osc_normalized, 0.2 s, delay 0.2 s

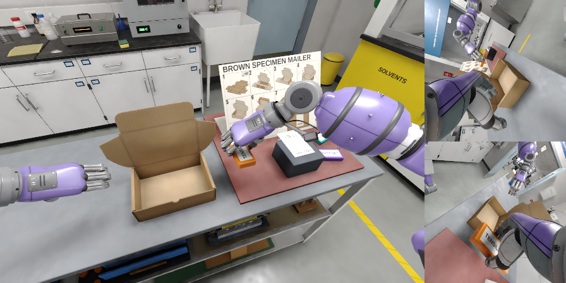R 472 -211 148, 33 -1 -94, 1 100 0, 46, tips 15 17 124, 21 77 125, 4 77 125, -13 74 122. L 462 190 155, 50 -8 -86, 4 100 -7, 58, tips 15 -10 124, 21 -83 125, 4 -83 125, -13 -83 122. Base. Head -17 46. Camera 145 -24 559, 67 -21 -72, -30 -96 0

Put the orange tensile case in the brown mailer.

[0.016, 0.353, -0.014, 0.000, 0.000, 0.000, 0.36, 0.000, 0.000, 0.000, 0.000, 0.000, 0.000, 0.000, 0.000, 0.000, 0.000, 0.000, 0.000, 0.000, 0.000, 0.000, 0.000, 0.000, 0.000, -0.19, 0.000, 0.000, 0.000, 0.000, 0.000, 0.000, 0.000, 0.000, 0.000, 0.000, 0.000, 0.000, 0.000, 0.000, 0.000, 0.000, 0.000]
